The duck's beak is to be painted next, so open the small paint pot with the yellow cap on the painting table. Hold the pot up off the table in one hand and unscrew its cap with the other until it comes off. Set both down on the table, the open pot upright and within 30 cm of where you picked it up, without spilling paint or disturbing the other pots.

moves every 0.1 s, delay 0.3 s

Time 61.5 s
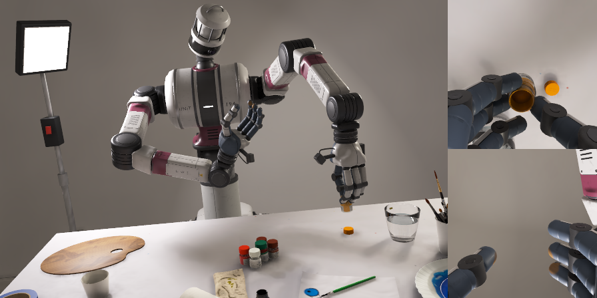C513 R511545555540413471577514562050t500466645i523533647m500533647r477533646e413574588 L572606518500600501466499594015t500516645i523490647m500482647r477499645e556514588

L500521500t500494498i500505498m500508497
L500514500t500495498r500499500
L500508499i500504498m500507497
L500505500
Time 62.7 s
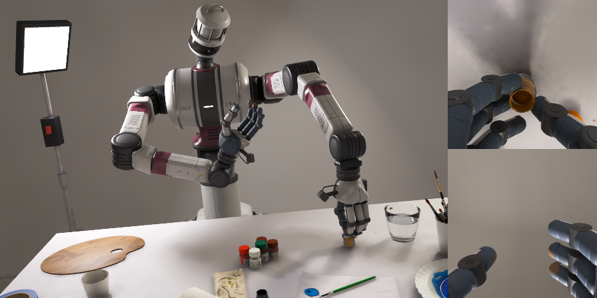C513 R511545555539413471577514562050t500466645i523533647m500533647r477533646e413574589 L572628518500600500466500594016t500516645i523490646m500483647r477498645e557529584

hold
Lt500497499i500502499m500503499
Lt500501500i500499500m500499500
Lt500502500i500498500m500498500r500498500
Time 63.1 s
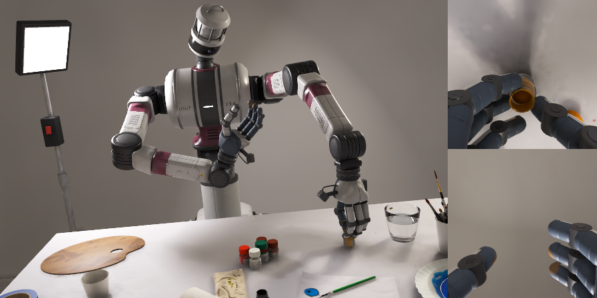C513 R511545555539413471577514562050t500466645i523533647m500533647r477533646e413574589 L572628518500600500466500594016t500516645i523490647m500483647r477498645e557529584

Lt500503500i500497500m500497500r500496500
Lt500504500i500496500m500496500r500495500
Lt500510500i500487500m500491500r500483501
Lt500512500i500484500m500489500r500480502
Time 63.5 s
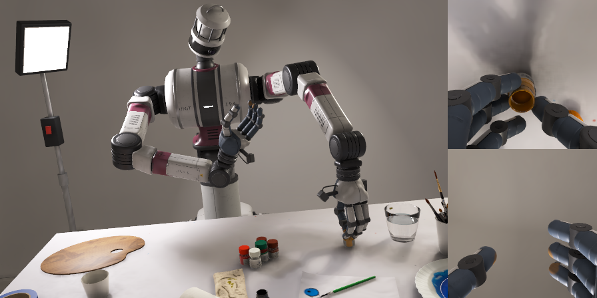C513 R511545555539413471577514562050t500466645i523533647m500533647r477533646e413574588 L572628518500600500466500594019t500518645i523489647m500481647r477497645e557529584

Lt500509500m500493500r500481502
Lm500498500r500488501
hold
Lr500497500
